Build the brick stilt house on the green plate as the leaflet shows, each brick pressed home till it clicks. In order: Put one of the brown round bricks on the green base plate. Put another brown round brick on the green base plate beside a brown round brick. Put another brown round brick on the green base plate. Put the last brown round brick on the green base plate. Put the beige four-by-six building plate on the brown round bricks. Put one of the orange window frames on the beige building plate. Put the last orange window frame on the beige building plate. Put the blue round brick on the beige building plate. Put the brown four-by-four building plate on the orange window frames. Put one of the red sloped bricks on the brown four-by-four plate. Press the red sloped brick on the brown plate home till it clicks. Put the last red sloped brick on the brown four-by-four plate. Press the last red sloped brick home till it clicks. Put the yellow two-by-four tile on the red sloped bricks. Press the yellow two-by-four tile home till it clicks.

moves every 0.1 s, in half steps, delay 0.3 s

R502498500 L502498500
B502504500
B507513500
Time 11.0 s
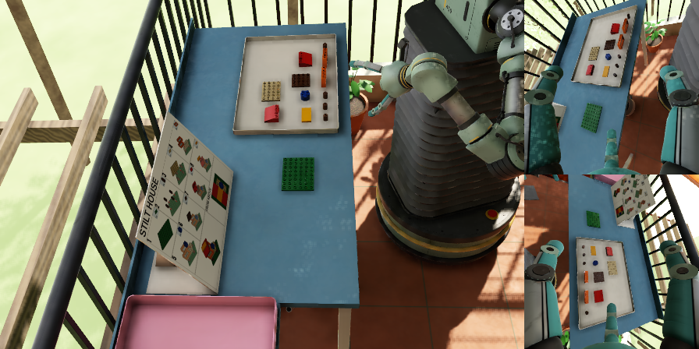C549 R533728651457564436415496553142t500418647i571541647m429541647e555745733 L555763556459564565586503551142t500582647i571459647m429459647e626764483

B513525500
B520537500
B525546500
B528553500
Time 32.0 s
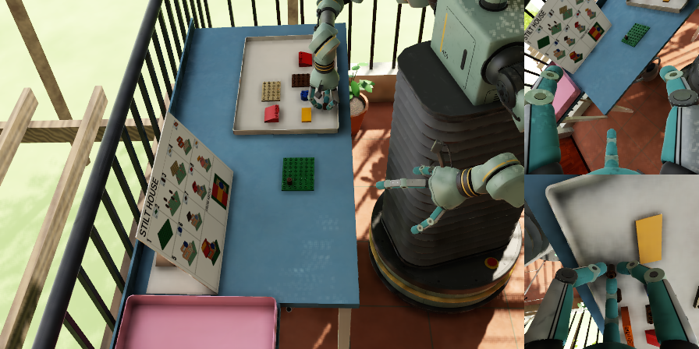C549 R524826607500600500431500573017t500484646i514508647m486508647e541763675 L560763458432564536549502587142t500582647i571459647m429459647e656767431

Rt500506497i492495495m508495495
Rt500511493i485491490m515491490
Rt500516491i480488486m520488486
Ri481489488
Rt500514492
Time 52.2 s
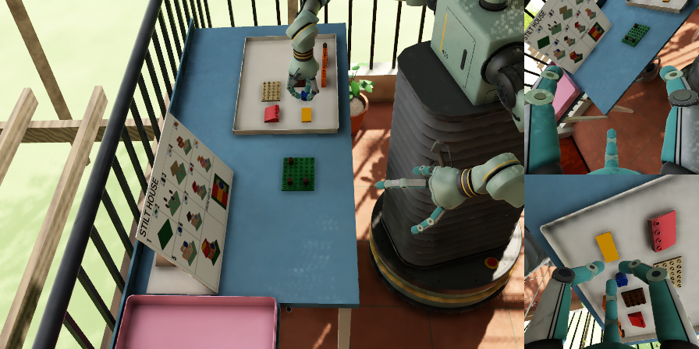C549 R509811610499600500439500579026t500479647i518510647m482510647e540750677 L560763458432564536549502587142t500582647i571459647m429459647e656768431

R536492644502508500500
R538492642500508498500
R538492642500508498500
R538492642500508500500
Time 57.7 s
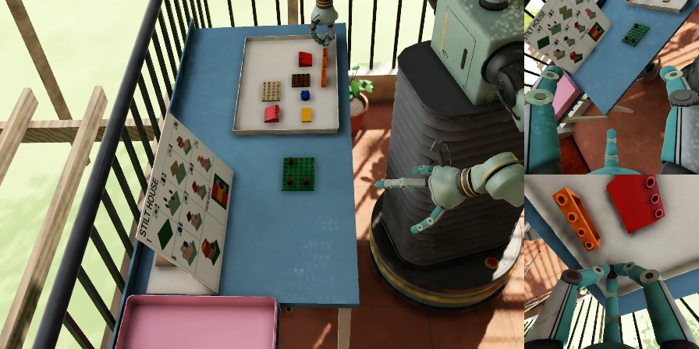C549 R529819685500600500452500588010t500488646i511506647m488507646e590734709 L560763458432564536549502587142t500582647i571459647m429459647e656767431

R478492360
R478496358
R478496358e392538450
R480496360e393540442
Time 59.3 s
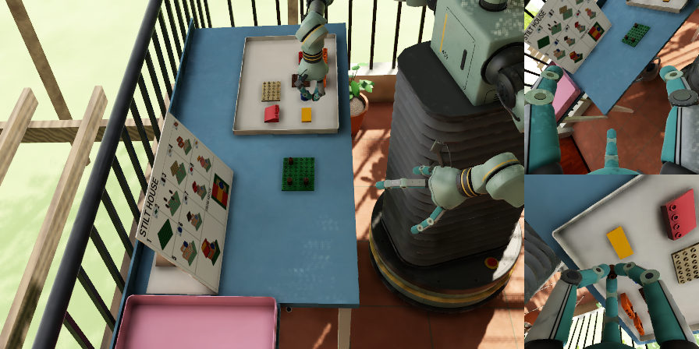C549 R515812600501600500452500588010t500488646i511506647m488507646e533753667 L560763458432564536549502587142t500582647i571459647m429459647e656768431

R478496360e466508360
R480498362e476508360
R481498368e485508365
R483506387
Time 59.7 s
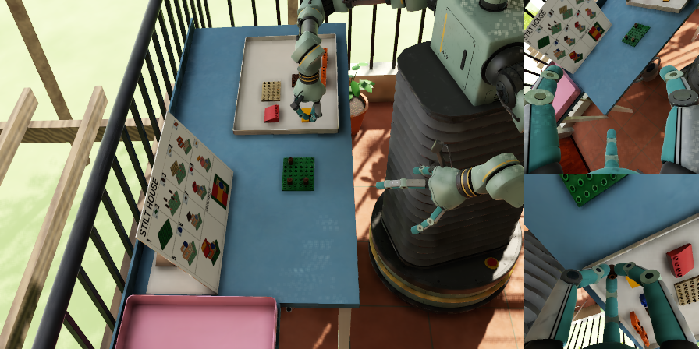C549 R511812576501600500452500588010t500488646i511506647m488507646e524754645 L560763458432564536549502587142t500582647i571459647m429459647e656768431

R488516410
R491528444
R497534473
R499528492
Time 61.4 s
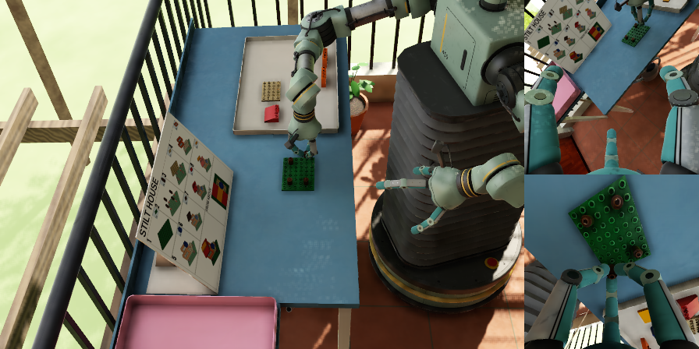C549 R506818547500600500452500588010t500488646i511506646m488507646e521758616 L560763458432564536549502587142t500582647i571459647m429459647e656768431

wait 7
R502510502500500502500
R502522502499500504500
R502532502
R502532502
R502526502
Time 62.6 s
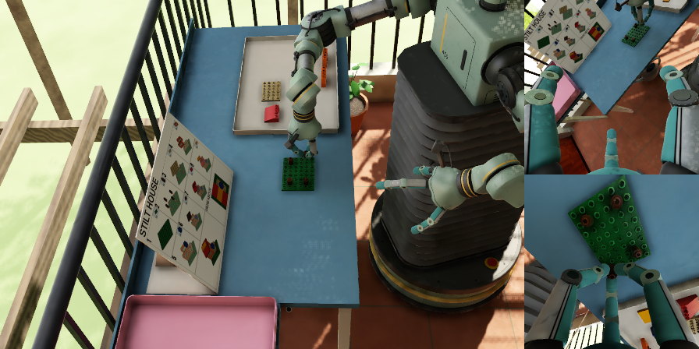C549 R506820547500600500452500588010t500488646i511506646m488507646e521759616 L560763458432564536549502587142t500582647i571459647m429459647e656768431

R502518502
hold
hold
hold
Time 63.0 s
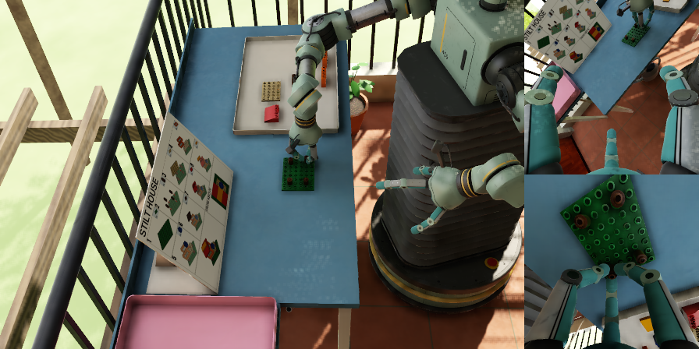C549 R506825547499600500452500588010t500488646i511506646m488507646e522762616 L560763458432564536549502587142t500582647i571459647m429459647e656768431

R502502502
R502506502
R502508502
R502510502
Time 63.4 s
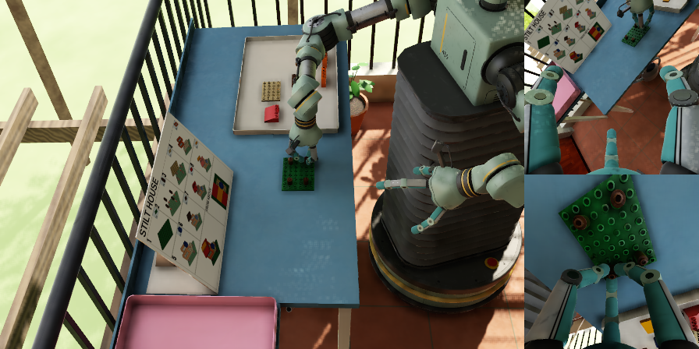C549 R506825547499600500452500588010t500488646i511506646m488507646e522762616 L560763458432564536549502587142t500582647i571459647m429459647e656767431

hold
hold
R502502502
R502500502
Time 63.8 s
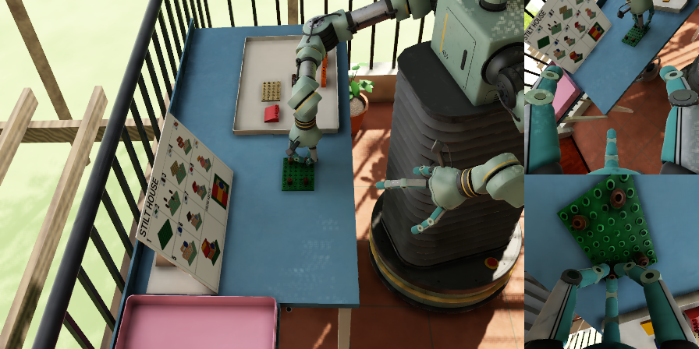C549 R506826547499600500452500588010t500488646i511506646m488507646e522763616 L560763458432564536549502587142t500582647i571459647m429459647e656767431

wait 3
R502498502t500507496i489495494m511495494
Rt500501500i499500500m501500500
Rt500498500i501501500m499501500
R502496502t500497500i502501500m498501500
R502486502t500496500i503501500m497501500
R502474502t500493500i505503500m495503500
R502466502
R502464502m498501500
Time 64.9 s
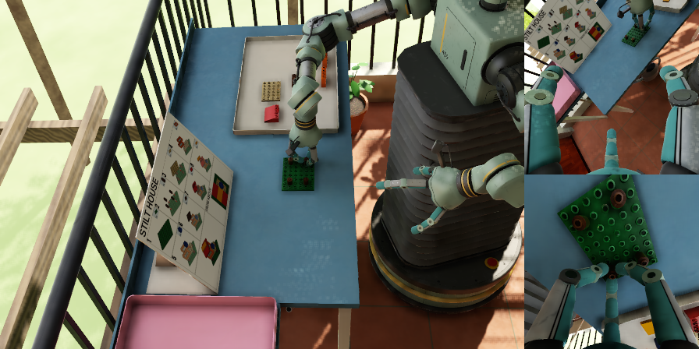C549 R506826547499600500452500588016t500485647i514508647m486508647e522763616 L560763458432564536549502587142t500582647i571459647m429459647e656767431

R502474502
R502484502
R502492502
hold
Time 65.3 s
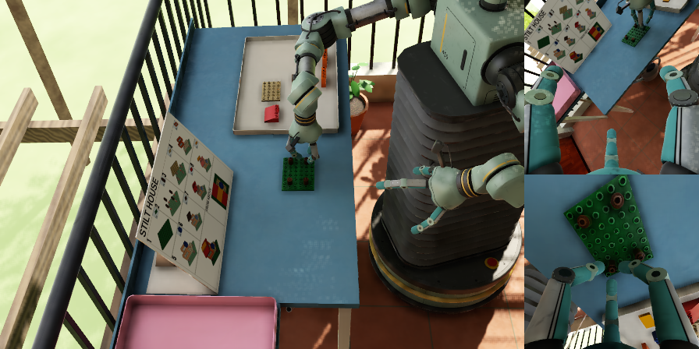C549 R506821547499600500452500588026t500479647i518510647m482511647e521760616 L560763458432564536549502587142t500582647i571459647m429459647e656767431

hold
hold
Rt500499500m499501500
Rt500491503i508504503m492505503
Rt500472506i525514506m475514506
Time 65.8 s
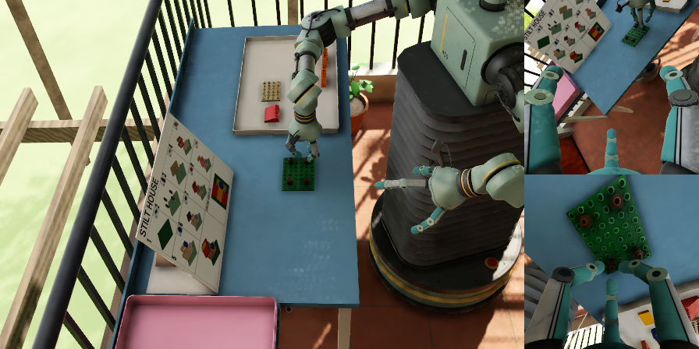C549 R506820547499600500452500588026t500479647i518510647m482510647e521759616 L560763458432564536549502587142t500582647i571459647m429459647e656768431

Rt500452503i542524503m458524503
Rt500451498i544526497m456525497
Rt500467495i532519494m468518494
Rt500482495m483510495
hold
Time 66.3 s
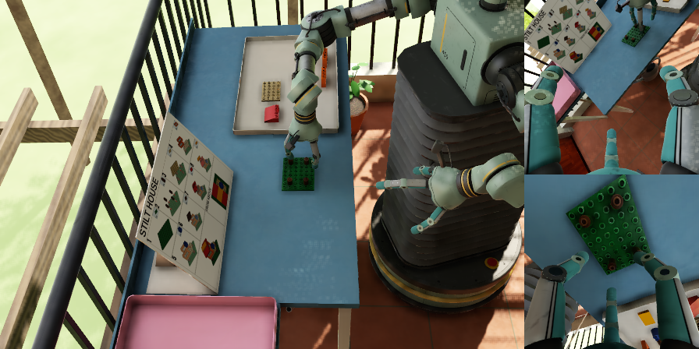C549 R506820547499600500452500588111t500435652i554531652m446531652e521759616 L560763458432564536549502587142t500582647i571459647m429459647e656768431

Ri502501499
R502494502t500506500i497498500m503498500
R501480506t500513500i490494500m510494500
R498464514t500512500
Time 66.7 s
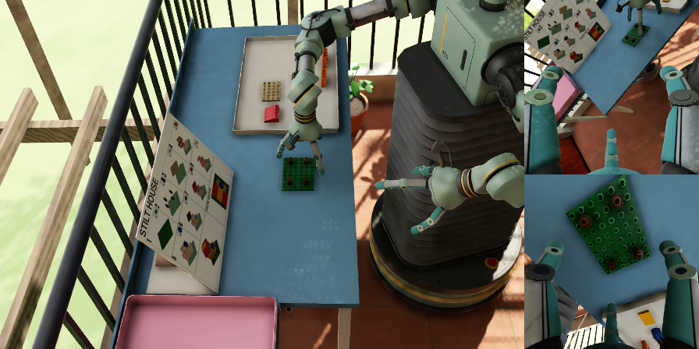C549 R506820547499600500452500588142t500417647i571541647m429541647e521759616 L560763458432564536549502587142t500582647i571459647m429459647e656767431

R488458543500498500500t500510499i492495499m509495499e495480538
R478464578500494500500t500506499i492495499m509495499e497484568
R470478609500492500500t500505500i491495500m509495500
R463488626500490500500t500505500i490494500m510494500
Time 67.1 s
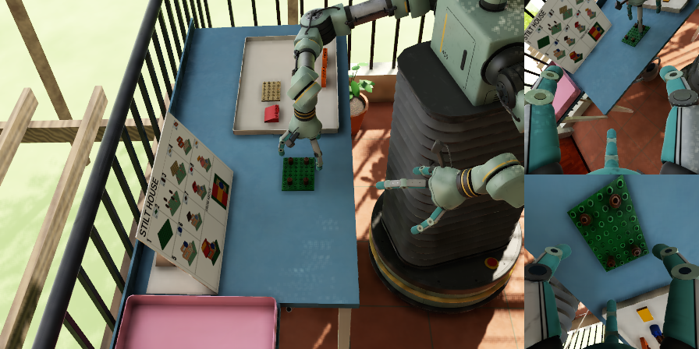C549 R505816549499600500452500588123t500431647i560535647m439535647e520756618 L560763458432564536549502587142t500582647i571459647m429459647e656767431

R460496634500490500500t500506500i490494500m511494500
R460498636500490500500t500507500i490494500m510494500
R462498636500490498500t500508500i490494500m510494500
R462498636500488498500t500508500i490494497m510494496
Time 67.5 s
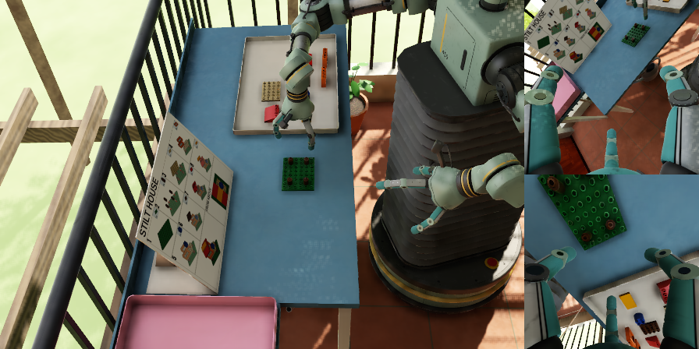C549 R500813565499600500448500585105t500437647i551529647m449529647e521755630 L560763458432564536549502587142t500582647i571459647m429459647e656768431

R462498636500488498500t500508500i490494494m510494493
R462498636500490500500t500508500i490494490m511494489e535490589
R460498638500490500500t500509500i490495489m505497494e536492581
R460498638500490500500t500512494i496498494m504498494
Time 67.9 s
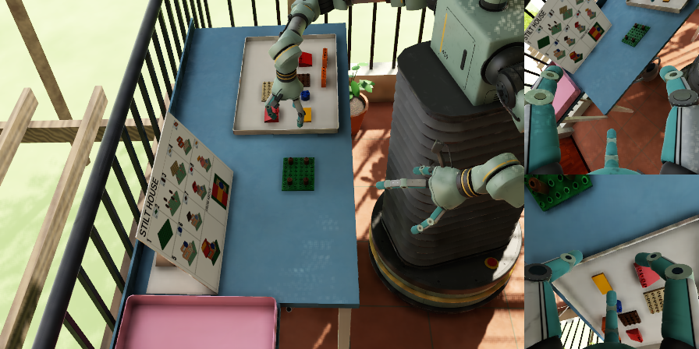C549 R493813590500600499442500581075t500447647i537521644m464521643e525751653 L560763458432564536549502587142t500582647i571459647m429459647e656768431

R460498636500490500500t500512490i497499495m503498495
R460498636500490500500t500512488
R463500632502490500500t500509495i495497497m504498498
R466504625502490500500t500510499i487492493m512493493
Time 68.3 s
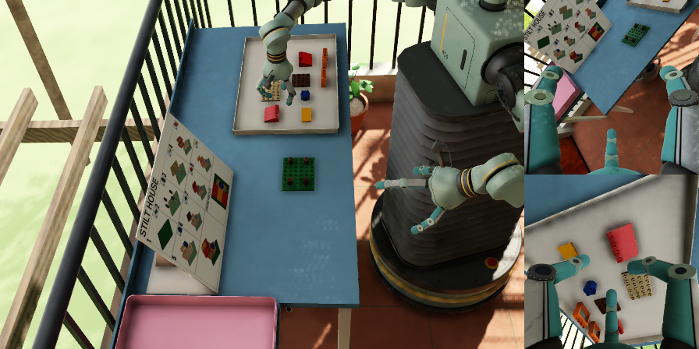C549 R486813612500600499437500578054t500461642i528516634m471517635e532749666 L560763458432564536549502587142t500582647i571459647m429459647e656768431

R473520599502492500500t500497502i501500500m500501500
R481536570500494500500t500498496m497502501
R491544539t500497497i507504503
R495540520
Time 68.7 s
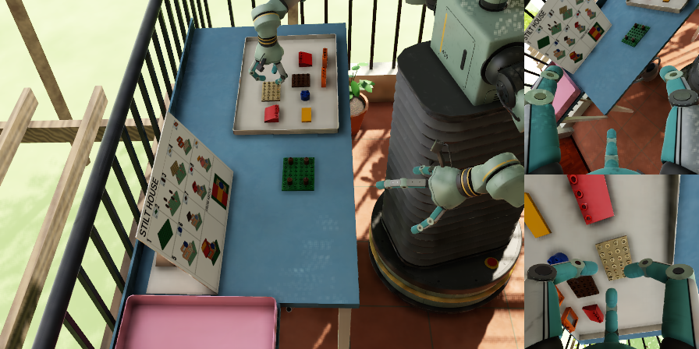C549 R480814631500600500433500575036t500472636i521512630m478512630e536747673 L560763458432564536549502587142t500582647i571459647m429459647e656768431

R501528506t500500499
R502516500
R502508500
hold
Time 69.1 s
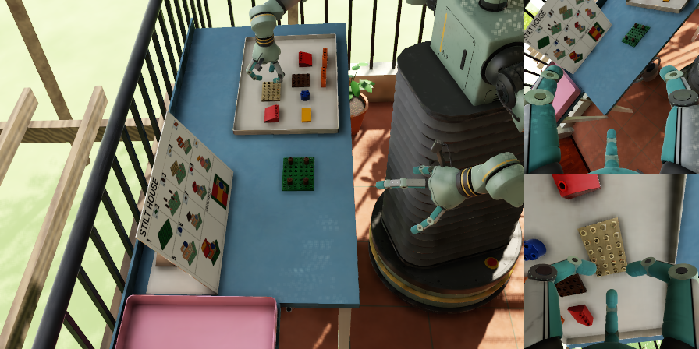C549 R478822638500600500432500573047t500468634i527515632m473516632e537750675 L560763458432564536549502587142t500582647i571459647m429459647e656768431

hold
hold
R502498500
hold
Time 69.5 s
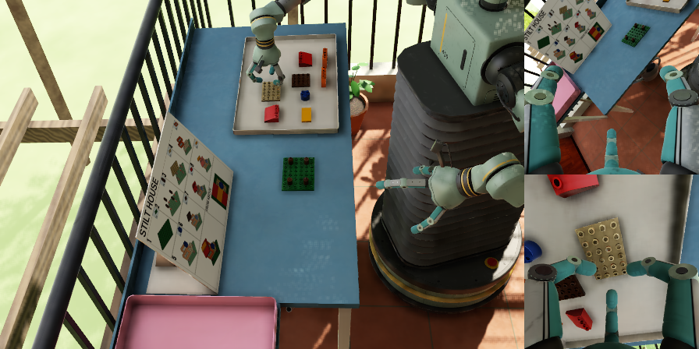C549 R478823638500600500432500573047t500468633i527515632m473516632e537751674 L560763458432564536549502587142t500582647i571459647m429459647e656768431

R502498498
R502498498
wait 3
R502508498
R502520498500502500500
R500528498
R500530500
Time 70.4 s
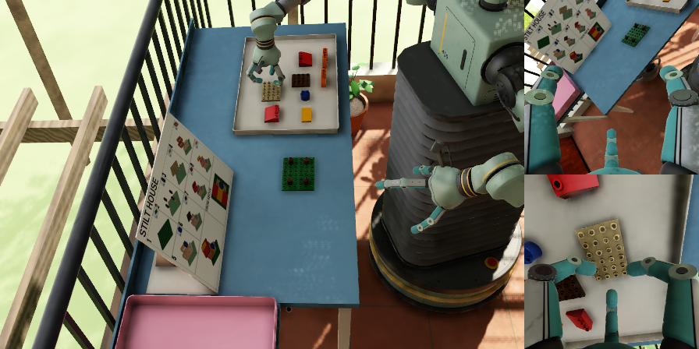C549 R478823637500600500432500573047t500468633i527515632m473516632e537751674 L560763458432564536549502587142t500582647i571459647m429459647e656768431

R502526500
R502522500
R502514502
R502508502
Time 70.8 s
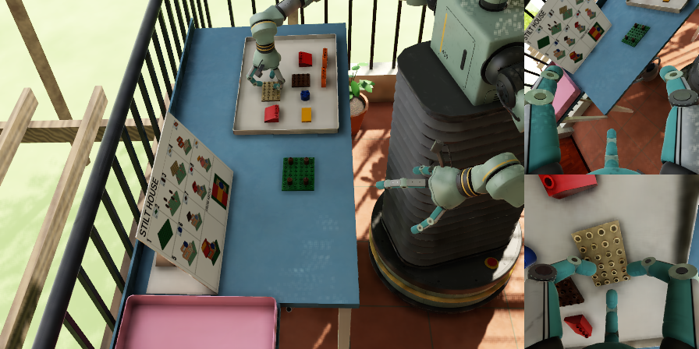C549 R478828637500600500432500574047t500468633i527515632m473516632e537754673 L560763458432564536549502587142t500582647i571459647m429459647e656768431

hold
hold
Rt500503501i497498500m503498500
Rt500504501i496498500m504497500
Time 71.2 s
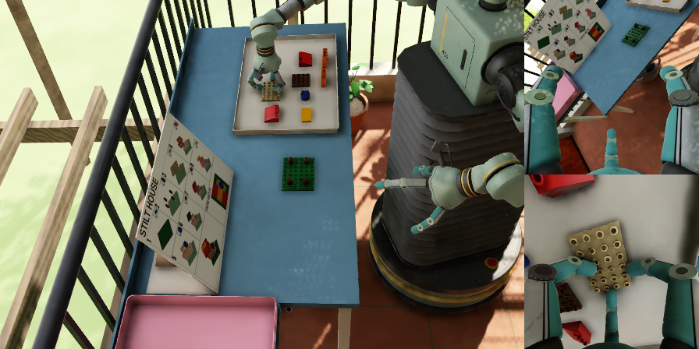C549 R478830637500600499433501574047t500469632i527515632m473516632e537754673 L560763458432564536549502587142t500582647i571459647m429459647e656768431

hold
Rt500505501i500501500m499500500
Rt500504499i496497498m504497498
Rt500507497i491494495m509493495
Rt500509495i487491492m513490492
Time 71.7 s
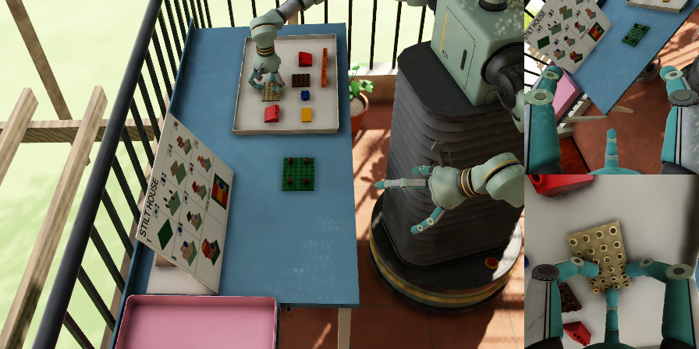C549 R478830637500600499433501574042t500473633i525516633m475516633e537755673 L560763458432564536549502587142t500582647i571459647m429459647e656768431

hold
Ri491491494
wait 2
R502482502
R504460499
R506428483
R511412459t500511494i491491494m509491493
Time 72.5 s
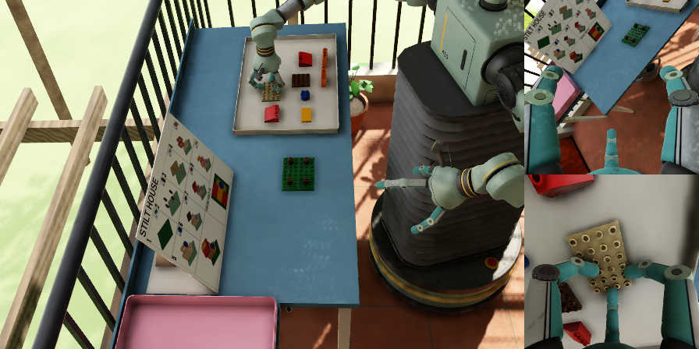C549 R478830637500600499433501574039t500472632i522515632m477515632e537755673 L560763458432564536549502587142t500582647i571459647m429459647e656768431

R518424422
R524452390
R529478369500502500500
R530490361498502500500e461516430
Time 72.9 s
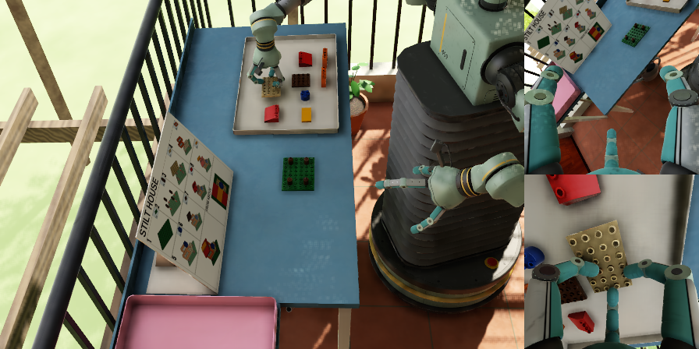C549 R479819633500600500433500574039t500472633i522514632m477515632e536749673 L560763458432564536549502587142t500582647i571459647m429459647e656768431

R533496359i492491495m509490494e461518424
R533498359e463522416
R535498359498502500500
R533498359
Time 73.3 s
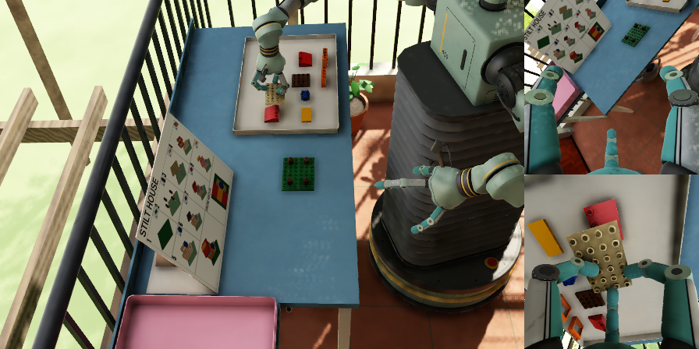C549 R483815615500600500433500574039t500472633i522514632m477515632e531749666 L560763458432564536549502587142t500582647i571459647m429459647e656768431

R533496359498502500500
R533496359
R533496359496502499500i493491495m508489494
R533498359
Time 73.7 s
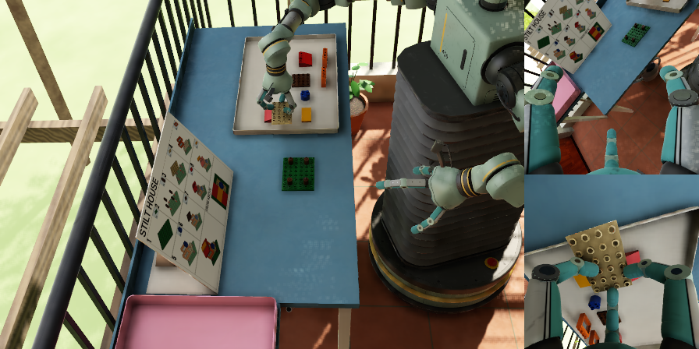C549 R488816588500600499434501575039t500472633i522514632m478515632e524752647 L560763458432564536549502587142t500582647i571459647m429459647e656768431

R532498361e488514377
R532498365e494514374
R528504381
R523512402498500502500
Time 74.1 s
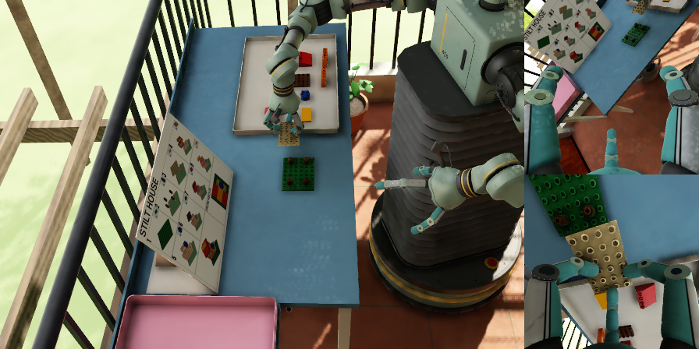C549 R493815565501600498434502576038t500471633i522514632m477514632e520753629 L560763458432564536549502587142t500582647i571459647m429459647e656768431

R516524438
R510532469
R503526490t500512493i494491495m507489494
hold
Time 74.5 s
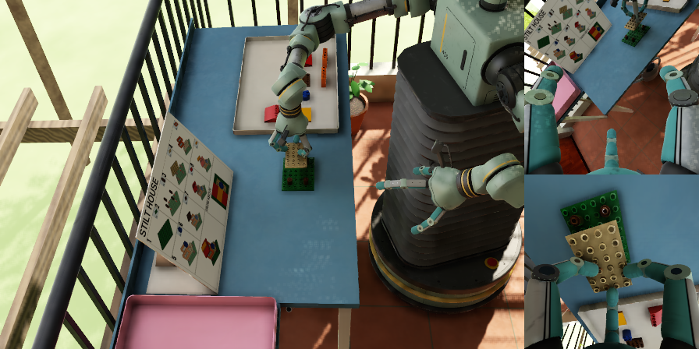C549 R498817545500600497435502576038t500471633i522513632m477514632e521756612 L560763458432564536549502587142t500582647i571459647m429459647e656767431

R502504502
hold
hold
Ri495491496m506489495
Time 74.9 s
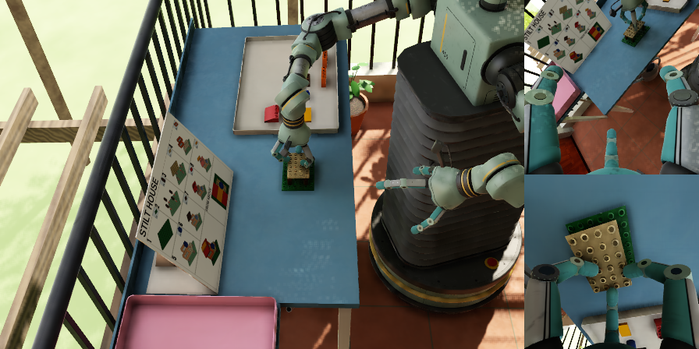C549 R498821542500600497435502576038t500471633i522513632m477514632e521758611 L560763458432564536549502587142t500582647i571459647m429459647e656767431

hold
hold
R499496504
hold
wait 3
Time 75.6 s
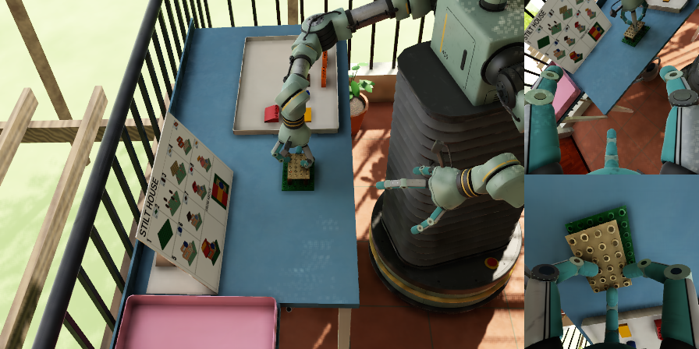C549 R498821542500600497435502576038t500471633i522513632m477514632e521758611 L560763458432564536549502587142t500582647i571459647m429459647e656768431

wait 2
R501504504500502498500i496491497m505489496
R501512504498504498500
R501514504
R502512502
R502506502500502500500
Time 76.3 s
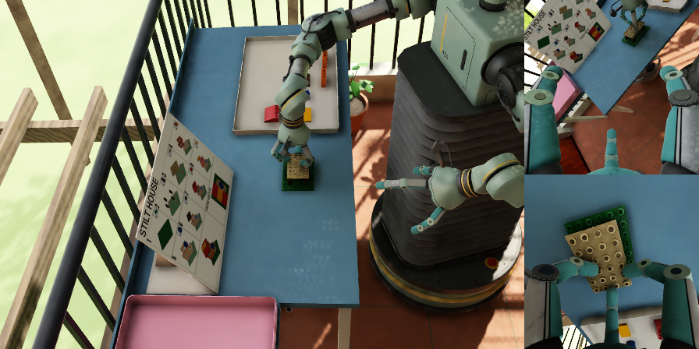C549 R498822543501600497435503576038t500471633i522513632m477514633e521758611 L560763458432564536549502587142t500582647i571459647m429459647e656768431

hold
Rt500510494i499494498m502493497
Rt500511493i497493497m503492496
Rt500512493i496492497m505491496
